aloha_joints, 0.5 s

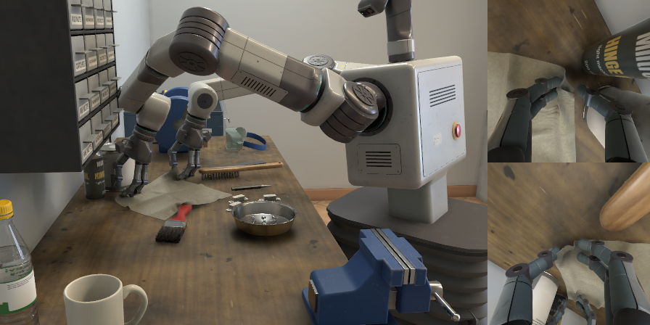R joints 107 -16 -111 42 -72 62 54, 629 235 31, 25 21 -94, -97 0 -25, 25, tips 0 -21 146, 12 22 147, -12 20 146. L joints -38 134 25 89 -83 56 35, 630 436 31, 26 29 -92, 96 3 28, 27, tips 0 21 145, 12 -20 146, -12 -25 148. Torso joints 220. Camera -420 1184 453, 62 -74 -27, -77 -64 1
[-0.661, 2.334, 0.432, 1.545, -1.449, 0.986, 0.609, 0.21, 0.000, 0.021, 0.145, 0.012, -0.020, 0.146, -0.012, -0.025, 0.148, 1.863, -0.274, -1.943, 0.733, -1.265, 1.075, 0.949, 0.20, 0.000, -0.021, 0.146, 0.012, 0.022, 0.147, -0.012, 0.020, 0.146, 0.220]

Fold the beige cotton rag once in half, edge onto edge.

[-0.526, 2.316, 0.382, 1.741, -1.528, 1.193, 0.683, 0.24, 0.000, 0.024, 0.145, 0.012, -0.023, 0.146, -0.012, -0.024, 0.147, 1.903, -0.136, -1.871, 1.028, -1.217, 1.065, 1.076, 0.24, 0.000, -0.024, 0.146, 0.012, 0.023, 0.147, -0.012, 0.023, 0.146, 0.220]
